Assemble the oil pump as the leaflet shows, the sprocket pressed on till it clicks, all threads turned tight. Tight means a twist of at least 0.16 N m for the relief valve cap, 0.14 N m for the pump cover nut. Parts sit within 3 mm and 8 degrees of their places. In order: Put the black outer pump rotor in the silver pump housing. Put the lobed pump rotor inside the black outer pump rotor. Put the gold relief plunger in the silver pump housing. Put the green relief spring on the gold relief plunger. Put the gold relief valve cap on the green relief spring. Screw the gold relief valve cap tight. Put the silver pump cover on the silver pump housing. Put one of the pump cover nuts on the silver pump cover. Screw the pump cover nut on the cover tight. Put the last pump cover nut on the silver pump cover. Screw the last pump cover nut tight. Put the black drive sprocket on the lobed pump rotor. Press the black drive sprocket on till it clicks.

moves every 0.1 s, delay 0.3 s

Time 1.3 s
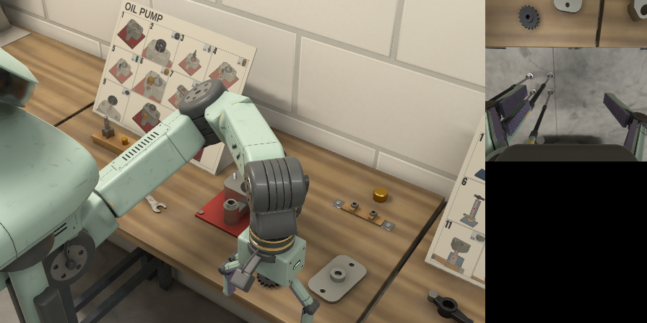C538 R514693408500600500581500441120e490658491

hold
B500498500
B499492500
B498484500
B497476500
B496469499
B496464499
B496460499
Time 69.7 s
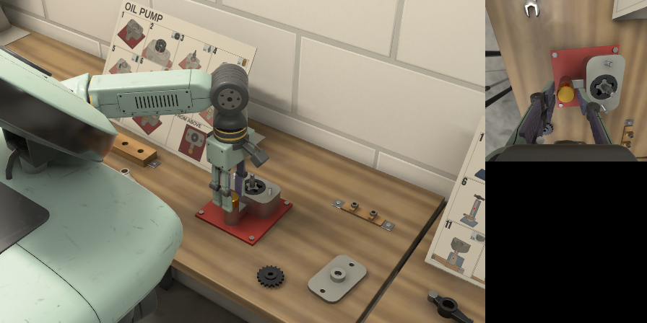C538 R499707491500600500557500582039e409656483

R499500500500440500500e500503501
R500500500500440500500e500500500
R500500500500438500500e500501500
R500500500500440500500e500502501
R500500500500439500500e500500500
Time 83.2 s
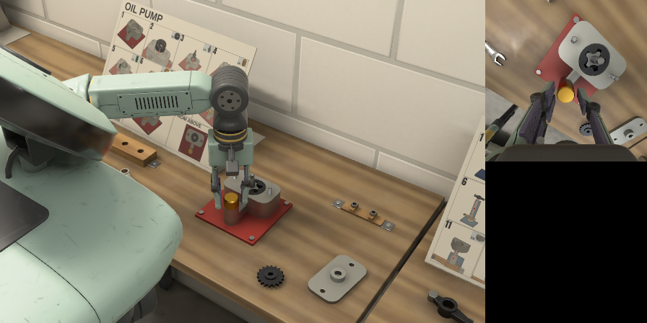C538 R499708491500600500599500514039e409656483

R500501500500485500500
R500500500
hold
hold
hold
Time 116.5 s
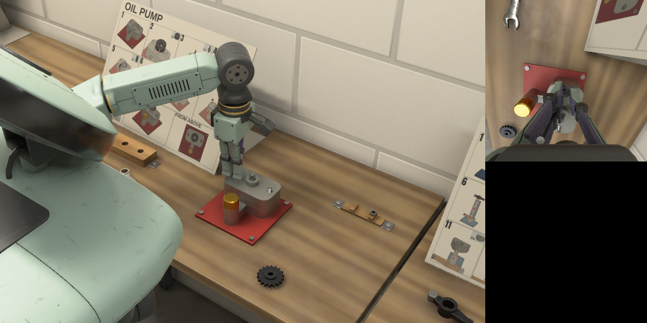C538 R501708513500600500555500584011e415665490

R500500500500562500500e500503501
R500500500500562500500e500497499
R500500500500562500500
R500500500500561500500e500506502
R500500500500561500500e500500500
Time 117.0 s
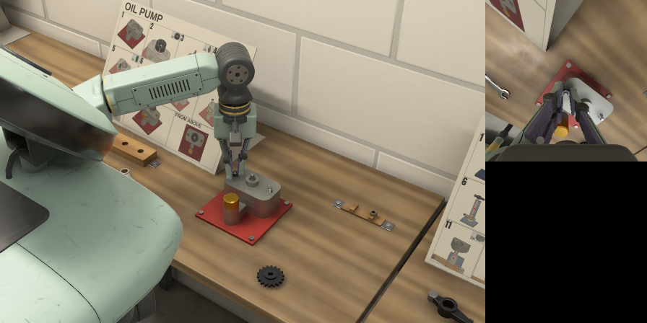C538 R501708513500600500599500490011e415665490

R500500500500558500500
R500500500500538500500
R500500500500516500510
R500500500500502500507
hold
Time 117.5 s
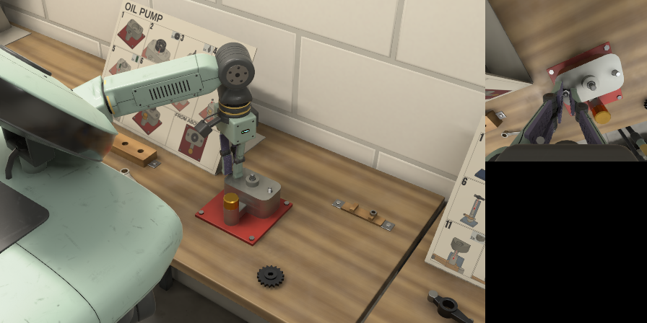C538 R501708513500600500542500409011e415666490

R500500500
R500500500500496500500
R500500501500477500500
R500500501500455500500
R500499500500444500500e497480492
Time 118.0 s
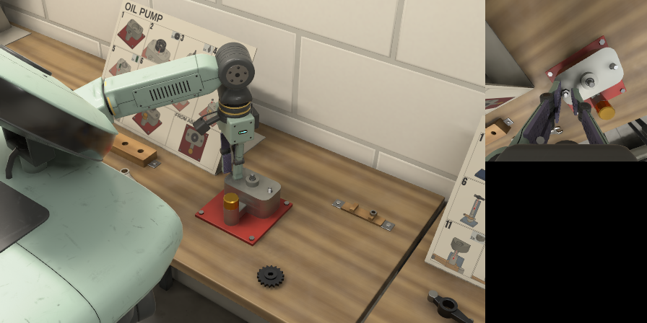C538 R501708513500600500538500407018e416668491

R499499500500440500500
R499500500500440500500
R500500500500441499500
R501500500500440500500e499494497
R500500500500441500500e500499499
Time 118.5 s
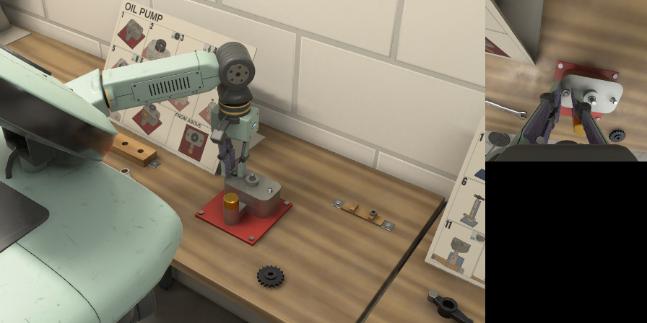C538 R500708513500600500594500466018e415660488

R500500500500440500500e500503501
R500500500500441500500
R500500500500441500500e500500500
R500500500500440500500e500498499
R500500500500441500500e499504502
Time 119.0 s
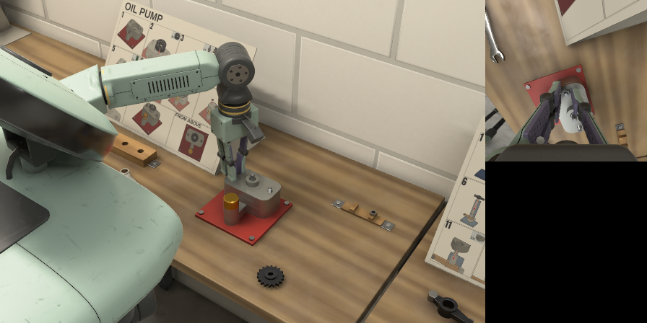C538 R500708513500600500576500565018e415657486

R500500500500440500500e500498499
R500500500500440500500e499503501
R500500500500441500500e500498499
R500500500500441500500e500503502
R500500500500441500500e500498499
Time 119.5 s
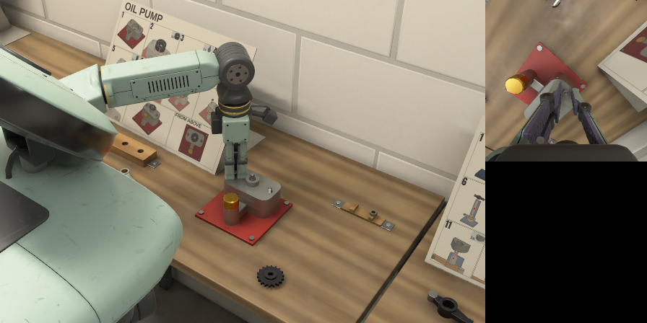C538 R501708513500600500480500598018e415656486

R500500500500440500500e500503501
R500500500500441500500e500499499
R500500500500441500500e500504502
R500500500500440500500
R500500500500441500500e500500500
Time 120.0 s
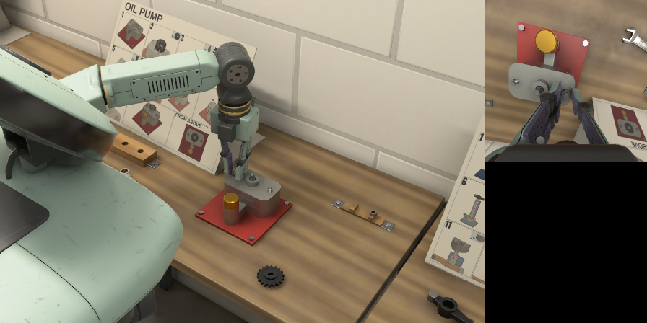C538 R500708513500600500405500531018e415656486

R500500500500443500500e499499499
R500500500500455500500
R499500500500470500482e500499500
R499500499500486500500
R500500500499495500500
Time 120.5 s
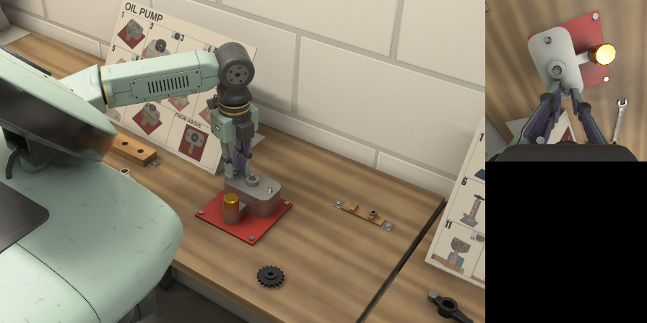C538 R501708513500600500424500435018e414656486

hold
R500500500
hold
hold
hold
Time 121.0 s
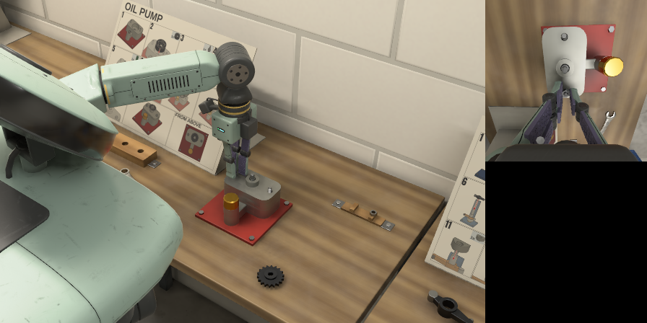C538 R500708513500600499438500421012e415656486

hold
hold
R500500500501524500500
R500500500501549500500
R500500500500560500500e500524509
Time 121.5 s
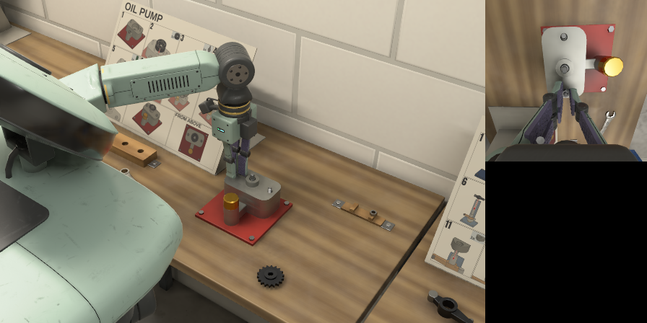C538 R500708513500600499438500421011e415656486

R500500501500562500500
R500500501500561500500e500514505
R500500501500562500500e499503501
R500500500500562500500
R500500500500561500500e500498499
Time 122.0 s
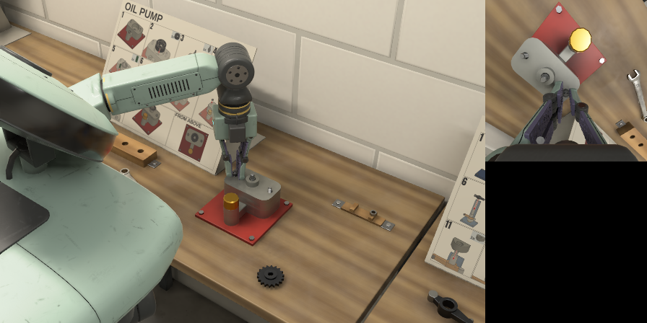C538 R500708513500600500400500496011e415664489

R500500500500562500500
R500500500500562500500e500494498
R500500500500562500500
R500500500500562500500e500497499
R500500500500562500500e501499500
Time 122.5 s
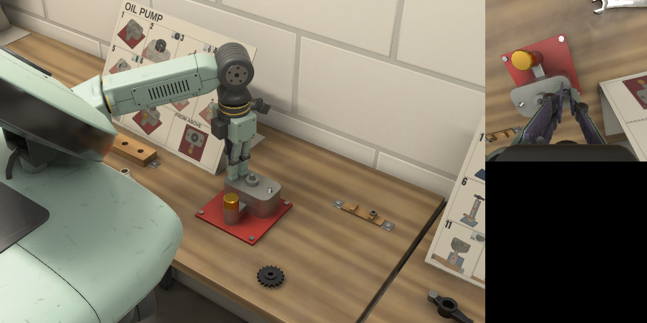C538 R500708513500600500441500581011e415666490

R500500500500561500500e501499500
R500500500500562500500e501499500
R500500500500562500500
R500500500500562500500e500497499
R500500500500561500500
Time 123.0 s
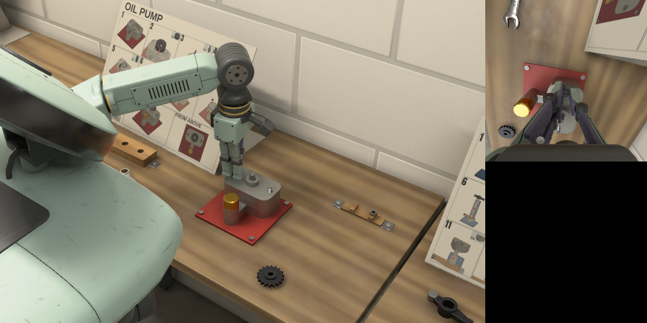C538 R501708513500600500554500584011e415665490

R500500500500561500500e500500500
R500500500500561500500e500499500
R500500500500561500500e500500500
R500500500500562500500e499498499
R500500500500561500500
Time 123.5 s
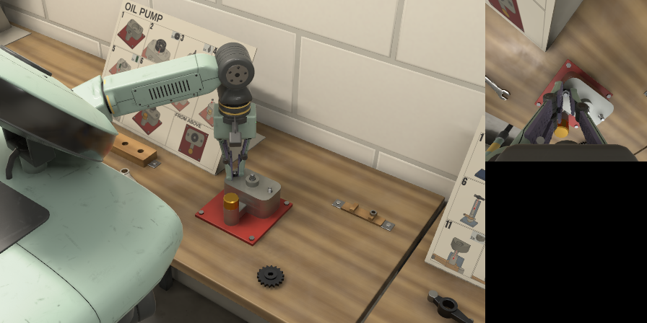C538 R501708513500600500600500491011e415666490

R500500500500558500500e500509503
R500500500500538500500
R500500500500516500510
R500500500500503500507
R500500500
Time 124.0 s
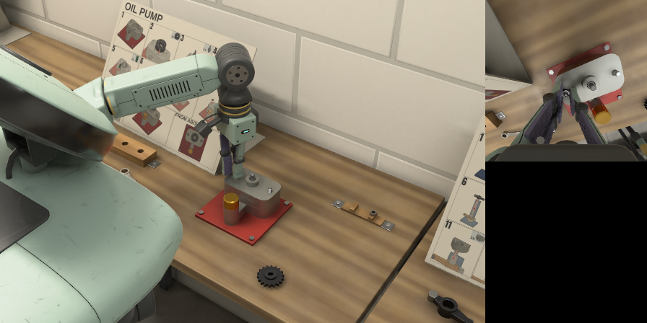C538 R501708513500600500543500410011e415667491

hold
R500500500500496500500
R500500500500477500500
R500500501500457500500
R500500501500445500500
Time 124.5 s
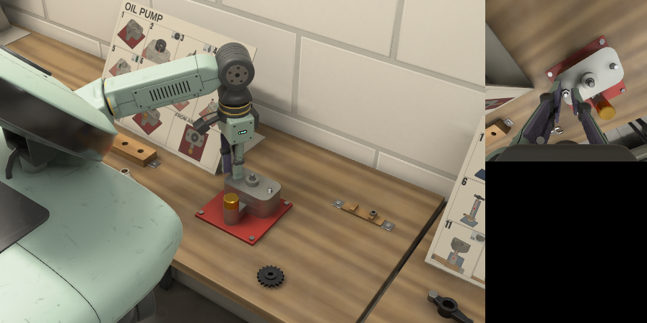C538 R501708513500600500537500407018e416668491

R500500500500443500500
R500500500500444500500
R500499500500443500500e498478490
R499499500500444500500e499487494
R500499500500443500500e499496498
